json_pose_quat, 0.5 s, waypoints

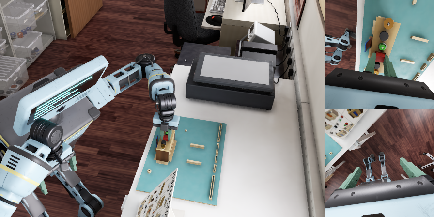R 340 -133 333, 0 0 -100, 0 -100 0, 110. L 361 416 112, 0 0 -100, 90 43 0, 22. Base. Camera 1047 -508 1257, -46 61 -65, 79 62 1
{"right": {"position": [0.340, -0.133, 0.333], "rotation": [0.000, -1.000, 0.000, 0.000], "gripper": 0.110}, "left": {"position": [0.361, 0.416, 0.112], "rotation": [0.000, 0.535, 0.845, 0.001], "gripper": 0.022}, "base": [0.000, 0.000, 0.000]}

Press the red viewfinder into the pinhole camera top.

{"left": {"position": [0.361, 0.416, 0.102], "rotation": [0.001, 0.532, 0.847, 0.001], "gripper": 0.000}}
